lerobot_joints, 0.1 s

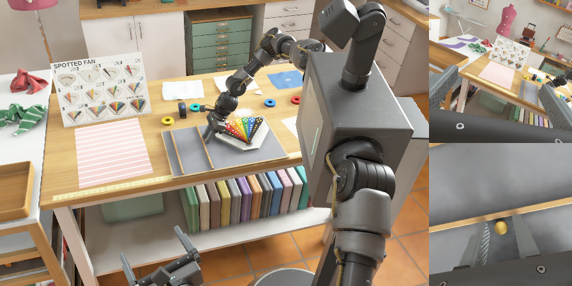R joints 42 72 -89 93 -16 -12 -100, 444 -504 26, 44 14 -89, 30 -96 0, 32. L joints 15 59 18 108 -60 31 -110, 508 377 475, 52 -85 -9, -85 -52 9, 110. Torso joints 908. Camera 372 832 1152, 2 -76 -65, -100 -3 1
{"right_j1.pos": 41.7, "right_j2.pos": 72.2, "right_j3.pos": -89.3, "right_j4.pos": 92.7, "right_j5.pos": -16.2, "right_j6.pos": -12.1, "right_j7.pos": -99.9, "right_grip.pos": 29, "left_j1.pos": 14.8, "left_j2.pos": 59.0, "left_j3.pos": 18.1, "left_j4.pos": 107.6, "left_j5.pos": -59.8, "left_j6.pos": 30.7, "left_j7.pos": -110.1, "left_grip.pos": 100, "t1.pos": 908.4}

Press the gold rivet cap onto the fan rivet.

{"right_j1.pos": 41.6, "right_j2.pos": 72.2, "right_j3.pos": -89.3, "right_j4.pos": 92.8, "right_j5.pos": -16.1, "right_j6.pos": -12.2, "right_j7.pos": -99.9, "right_grip.pos": 29, "left_j1.pos": 14.7, "left_j2.pos": 59.0, "left_j3.pos": 18.2, "left_j4.pos": 107.7, "left_j5.pos": -59.8, "left_j6.pos": 30.7, "left_j7.pos": -110.1, "left_grip.pos": 100, "t1.pos": 908.4}
